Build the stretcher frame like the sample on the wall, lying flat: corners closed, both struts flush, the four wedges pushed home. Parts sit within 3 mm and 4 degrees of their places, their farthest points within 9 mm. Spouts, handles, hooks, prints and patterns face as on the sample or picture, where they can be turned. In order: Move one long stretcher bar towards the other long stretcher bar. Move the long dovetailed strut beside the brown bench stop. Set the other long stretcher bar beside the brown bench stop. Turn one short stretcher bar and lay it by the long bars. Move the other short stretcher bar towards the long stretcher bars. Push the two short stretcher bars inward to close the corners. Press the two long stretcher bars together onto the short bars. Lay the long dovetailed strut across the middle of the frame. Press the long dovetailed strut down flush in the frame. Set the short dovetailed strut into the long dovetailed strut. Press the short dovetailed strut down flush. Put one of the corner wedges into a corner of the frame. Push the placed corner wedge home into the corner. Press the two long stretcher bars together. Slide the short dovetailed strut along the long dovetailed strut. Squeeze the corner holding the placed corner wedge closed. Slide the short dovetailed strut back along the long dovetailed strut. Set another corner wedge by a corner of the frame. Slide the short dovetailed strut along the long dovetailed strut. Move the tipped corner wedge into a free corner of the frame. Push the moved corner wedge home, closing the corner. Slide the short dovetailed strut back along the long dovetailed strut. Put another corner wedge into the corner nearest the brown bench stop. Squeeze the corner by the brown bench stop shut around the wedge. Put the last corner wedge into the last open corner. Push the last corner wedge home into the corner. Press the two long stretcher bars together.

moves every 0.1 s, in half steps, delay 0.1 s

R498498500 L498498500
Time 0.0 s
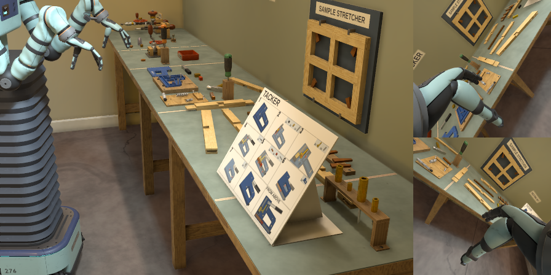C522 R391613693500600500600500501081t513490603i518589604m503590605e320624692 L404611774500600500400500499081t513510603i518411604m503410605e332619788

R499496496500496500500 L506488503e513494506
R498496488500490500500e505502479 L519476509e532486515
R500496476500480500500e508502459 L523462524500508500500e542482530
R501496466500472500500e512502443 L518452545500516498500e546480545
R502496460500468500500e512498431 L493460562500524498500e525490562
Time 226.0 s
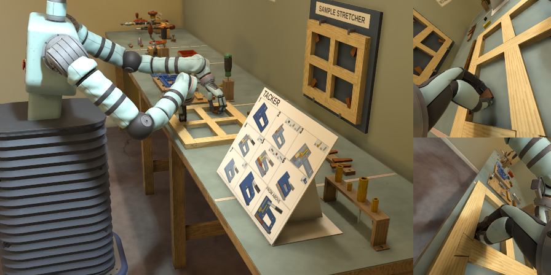C522 R476672711500600500494500600000t511537603i519541605m503543605e445644626 L509672741502600496421504562016t513476604i517447605m503447605e419626769

R496498497 L505496505
L505496505t502472489i497519492
L501494504
hold
Ri500498499
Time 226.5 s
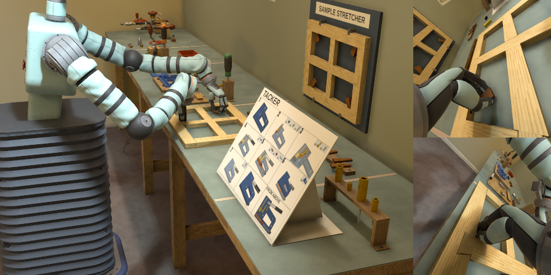C522 R475672711500600500495500600000t511537603i519543606m503543605e444644626 L510672742502600496421504562016t515476604i520448605m502448605e420625768

hold
hold
R500496502
R503496505 L498496500500500500500t500478492i498515494m501505498
Lt500493498i499505498m500502499
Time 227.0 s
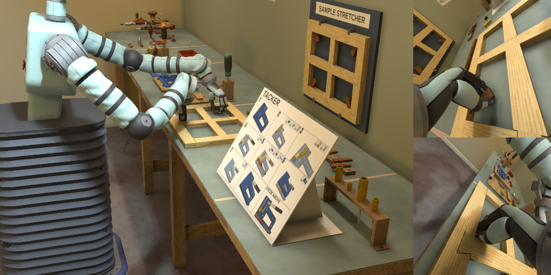C522 R476672711500600500495500600000t511537602i519542605m503543605e445644626 L510672742502600496421504562016t514476604i519447605m502448605e420625768

Lt501501500i501500500m500499500
Ri499498500 Lt501501500i501499500
Lt501501500i500498500m500498500
Lt500502500i500498500m500498500
Ri499498499 Lt500505500i500495500m500494500
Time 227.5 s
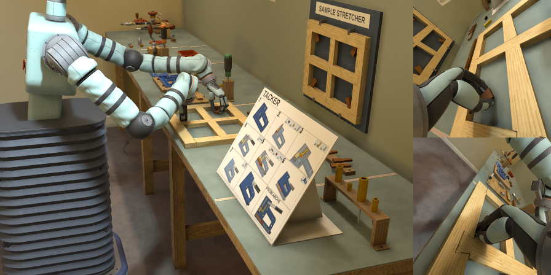C522 R476672711500600500494500600000t511537603i519542605m503543605e445644626 L510672742502600496421504562021t514479605i519445605m502445605e420625768

Lt499505500i499495500m501494500
Lt499503500i499496500
hold
hold
hold
R498494500
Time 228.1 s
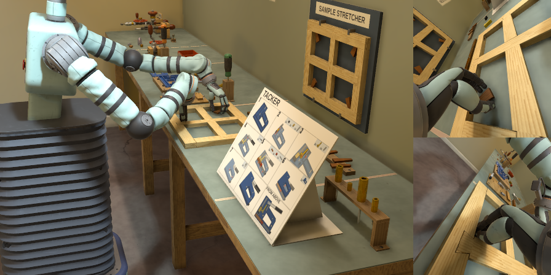C522 R476672711500600500494500600000t511537603i519542605m503543605e445644626 L510672742502600496421504562031t513483605i518439605m503439605e420625768

R498484500
R498472500t500501500 L496494497t500499500
R498460500 L491482495
R498454500 L485470492502502498500t500496500i500503500m500503500
R498460500t500501499 L479470489509504495500t500495499m500501499
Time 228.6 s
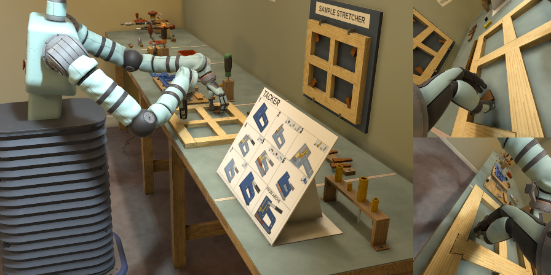C522 R476665711500600500495500600000t511537603i519542605m503543605e447642626 L509670742502600497422503562030t513482605i518439605m503439605e420625769

R498470500 L473478488513506492500t500488497i499508498m500504499
R498482500 L471482488515506492500t499496500i500504500m500504500
L471484488515506492500i500504501
L475488490513506492500t500500502i500502501m500504501
L481488491511504494500t501500500i500501500m500501500
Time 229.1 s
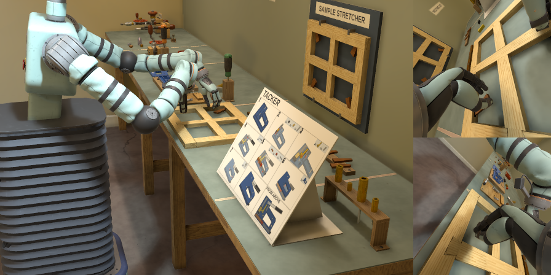C522 R476661711500600500494500600000t511537602i518541605m503543605e450639626 L503665739509599509425501566018t513475604i518446606m503444605e414628775

L489492494t501490497i500507498m500504499
Lt500499500i500501500m500502500
Lt500495499i500504499m500502500
L498496500t501490497i499507498m500503499
L498496500500502500500t499502500i500498500m500500501
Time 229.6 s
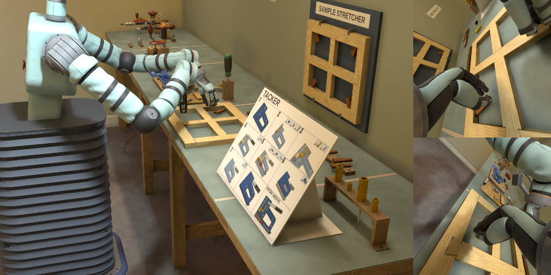C522 R476661711500600500494500600000t511537602i518541605m503543605e450639626 L501664738511599513426500567010t513471604i518450605m503448605e413629776

R499500504500502500500 L501496504t499505501m500499500
R499502508500506500500m500499500 L507496507500502500500m500499501
Lt500504501
Lt500502501
Rm500499499
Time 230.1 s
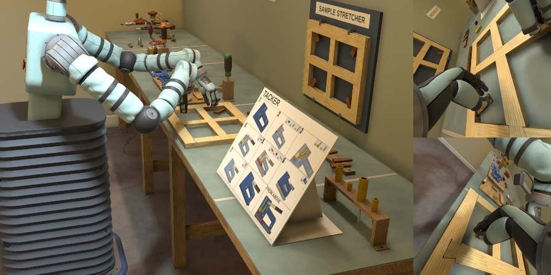C522 R476661712500600500497500600000t511536602i518541605m503542605e450639627 L503664739512599513427500568013t513474604i518448605m503448606e414628776

hold
R498500500 L498500500
R500514500e489512506 L498510500
R500528500 L498520500
R498532500 L498524500500502498500
R498530500 L498524500
R498528500 L498522500
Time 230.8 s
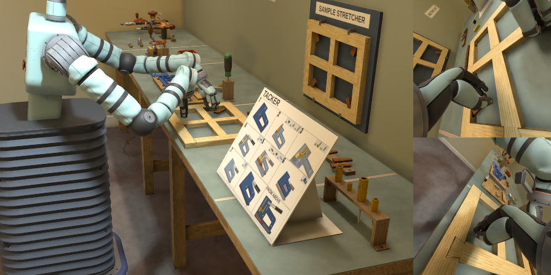C522 R476667712500600500497500600000t511536602i518541605m503542605e447642627 L503668739512598513427500569013t513474605i518448605m503448606e413630775

R498522500 L498516500
R496512497 L501508504
R495502495 L506500511
R495496495 L508496511
R495496495 L508496511
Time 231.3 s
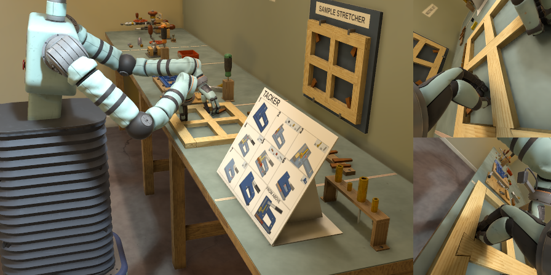C522 R476672712500600500497500600000t511536602i518541605m503542605e445644627 L504672740512598513428500569013t513474605i518448605m503448606e413631774

R493498495 L510496516m500499500
R491498493t500505498i500494498m501497499 L512496518
R489498492t501514494i498485494m501493497 L513494520m499497501
R487500492t503522487i498477489m501490494 L515494522
R487500492500498500500t502520488 L515494522m498496502
